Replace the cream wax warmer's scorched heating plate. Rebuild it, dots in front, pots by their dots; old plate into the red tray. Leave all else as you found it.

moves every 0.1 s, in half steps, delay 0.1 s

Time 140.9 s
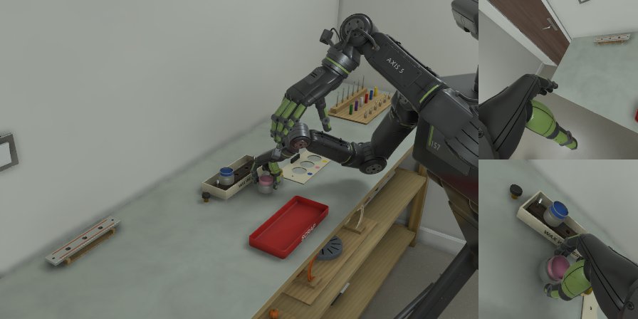C527 R521710620500600500418500558058t515510624i524583626m506583625r490540566l478540559e609692629 L532606495500600500595500531096t515512623i521394624m504394625r487393622l472396602e603590450

R500430500
R486438502
R468454505
R444476508e444474500
R424490510
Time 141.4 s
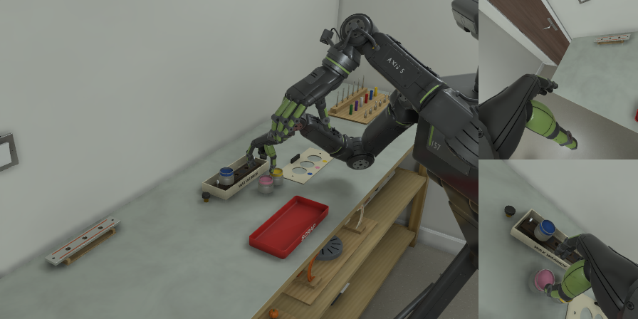C527 R516696620500600500418500557058t515510624i524583626m506583625r490540566l478540560e599688630 L532606495500600500595500531096t515512623i521394624m504394625r487393622l472396602e603590450

R412496513
R410498513
R420500512
R438502508
R462510505
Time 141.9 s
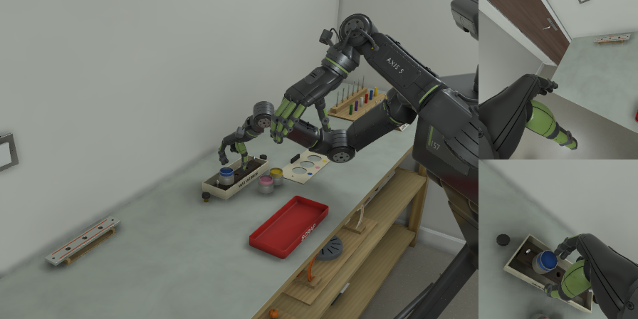C527 R493696624501600500418501557058t515510624i524583626m506583625r490540566l478540560e582680626 L531606495500600500595500531096t515512623i521394624m504394625r487393622l472396602e603590450

R482516501
R494512500
hold
hold
hold
R502510500
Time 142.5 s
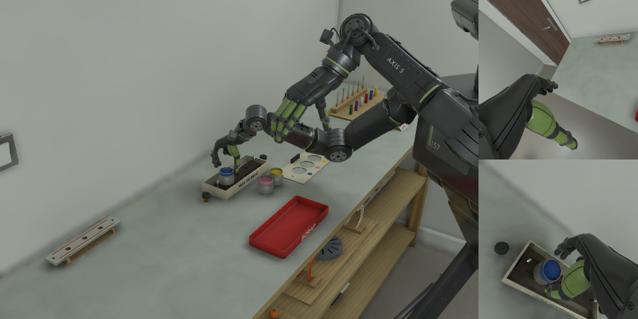C527 R488699624500600500418500557058t515510624i524583626m506583625r490540566l478540560e579678625 L532606495500600500595500531096t515512623i521394624m504394625r487393622l472396602e603590450

R502522500
R502528498
R504530498
R502524498
R502516500
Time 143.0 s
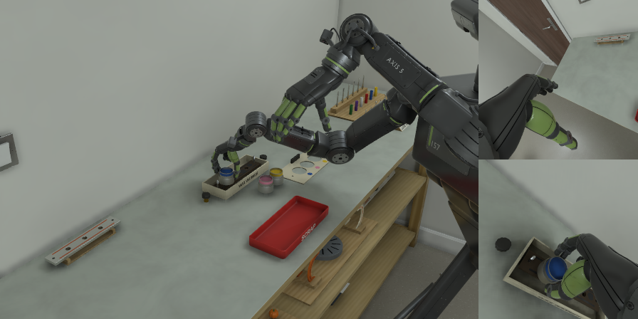C527 R488705624500600500418500557058t515510624i524583626m506583625r490540566l478540560e581680624 L532606495500600500595500531096t515512623i521394624m504394625r487393622l472396602e603590450

R502508500
hold
R504496498
Rt500505500i500495500m500495500
hold
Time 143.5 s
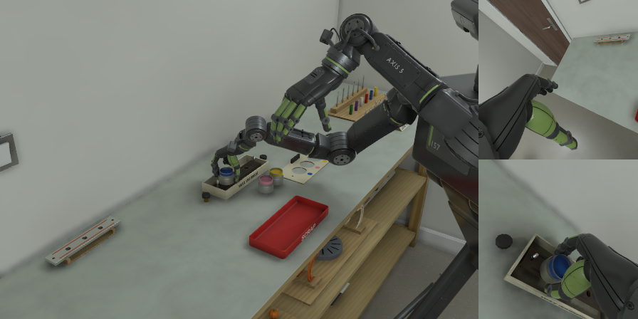C527 R488708625500600500418500557058t515510624i524583626m506583625r490540566l478540560e582681624 L532606495500600500595500531096t515512623i521394624m504394625r487393622l472396602e603590450

Rt500505500i500495500m500495500
Rt500504500i500495500m500495500
Rt500504500i500495500m500495500
Rt500501500i500499500m500499500
Rt501508499i499497499m500498499r500500499l501500499
Rt501515498i499494499m500495498r500500497l501500497
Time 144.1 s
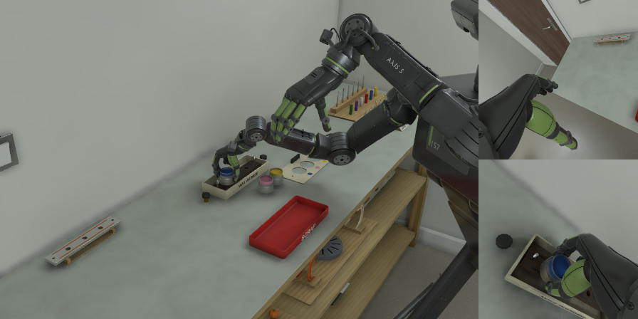C527 R488708624500600500418500557048t515514625i524577626m506577626r490540566l478540560e582681624 L532606495500600500595500531096t515512623i521394624m504394625r487393622l472396602e603590450

Rt501518497i499492499m500492498
Rm500492498r500500497
Rt501518497i499490499m500490498r500500497l500500498
Rl501500498
Rr500500497l501501498
R502494498m500491498r500500497l500501498
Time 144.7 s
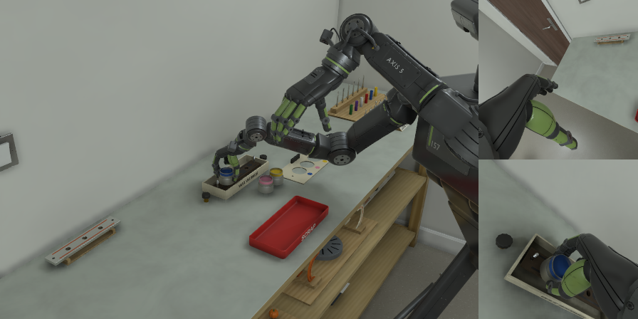C527 R488708624500600500418500557045t515516624i524577626m506576625r490540561l479540555e582681624 L532606495500600500595500531096t515512623i521394624m504394625r487393622l472396602e603590450

R502484498
R502470498r500501498l500500498
R506462498
R512462492r499501498l500501498
R525470483
